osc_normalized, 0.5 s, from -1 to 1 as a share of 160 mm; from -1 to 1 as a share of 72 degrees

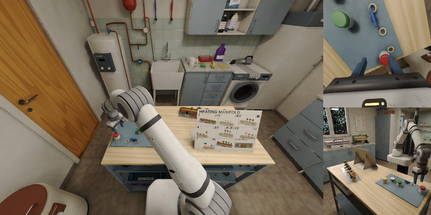R 494 466 99, 1 0 -100, -92 39 -1, 58. Base. Head 0 42. Camera 7 150 753, 74 0 -67, 0 -100 0

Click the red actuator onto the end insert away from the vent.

[-0.067, 0.171, -0.084, 0.001, 0.000, 0.038, -0.06, 0.000, 0.000, 0.000, 0.000, 0.000]
